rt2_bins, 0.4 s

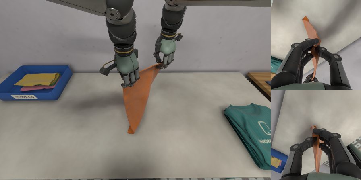R 608 -130 334, 11 1 -99, -77 -63 -9, 1, tips 0 -5 143, 23 1 143, 0 14 148, -23 2 144. L 472 34 342, 10 0 -100, 77 64 8, 0, tips 0 5 143, 23 0 144, 0 -12 148, -23 -1 144. Base. Head 0 48. Camera 134 0 666, 67 0 -75, 0 -100 0

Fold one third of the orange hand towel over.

0 141 137 166 138 103 84 255 128 128 128 128 128 128 128 128 128 128 128 128 171 157 165 139 102 84 255 128 128 128 128 128 128 128 128 128 128 128 128 128 128 128 128 128
